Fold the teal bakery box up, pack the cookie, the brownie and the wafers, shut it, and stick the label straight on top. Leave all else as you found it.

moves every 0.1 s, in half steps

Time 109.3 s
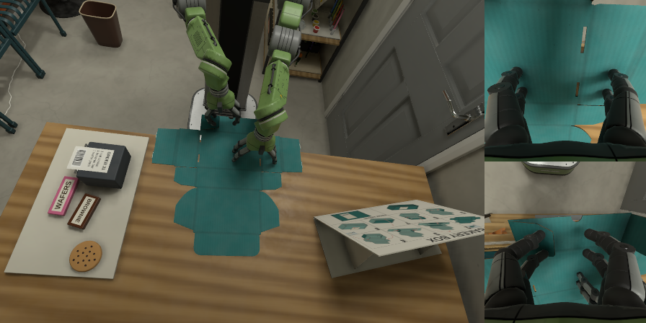C562 R513693388517598499598483499060t518462646i518537647m482538647r482462647e478634462 L542700354500600500600500499126t518574647i518426646m482426647r482574647e558639429

R432456506486502516500 Lt500499500
R424466505484502514500
R430476504486500512500
R452488503491500509500
R478494501
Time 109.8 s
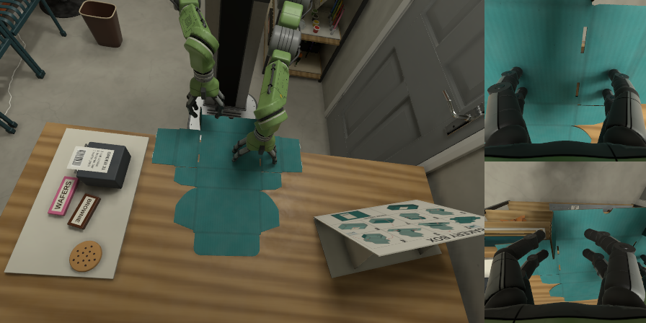C562 R497685388506599487600493499060t518462646i518537647m482538647r482462647e474634471 L542700354500600500600500499126t518574646i518426646m482426646r482574647e558639429

hold
Re500516498 Le502510502
R502500502 Lr500498501
Li500502501m500501501
hold
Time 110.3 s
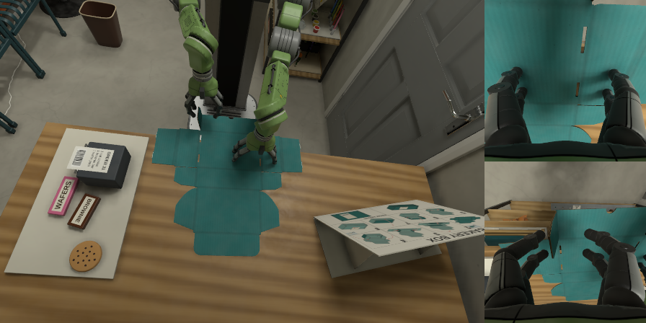C562 R495685388505599487600495499060t518462646i518537647m482538647r482462647e474635471 L542700354500600500600500499126t519574646i518426646m482426646r482574647e558640429

hold
Lm500502501
R502500500 Lt500498501
Li500502501
R500500500
hold
R500500500
R499500496 L501504504
